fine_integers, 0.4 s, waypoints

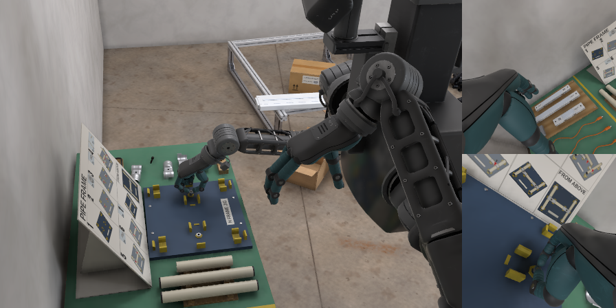R 427 -389 782, 2 -3 -100, 99 -14 2, 1, tips 17 34 106, 19 56 108, 7 44 66, -10 41 59. L 293 245 1296, 0 0 -100, -100 0 0, 96, tips 15 12 123, 21 -106 124, 4 -106 125, -13 -107 122. Base. Camera 544 908 1848, -15 -80 -58, -99 17 2
42732,-38950,78152,23427,20437,-119,141,1739,3384,10647,1874,5634,10820,661,4416,6640,-992,4138,5932,29269,24550,129627,-22203,22225,-66,9600,1509,1204,12307,2108,-10571,12421,398,-10625,12528,-1253,-10685,12157,0,0,0

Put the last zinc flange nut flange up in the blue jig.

42914,-38935,77648,23470,20206,-25,0,1728,3633,10519,1902,5310,10651,661,4436,6649,-990,4141,5924,29264,24580,129646,-22203,22224,-67,9600,1509,1204,12307,2108,-10571,12422,398,-10626,12528,-1253,-10685,12157,11,-1,0
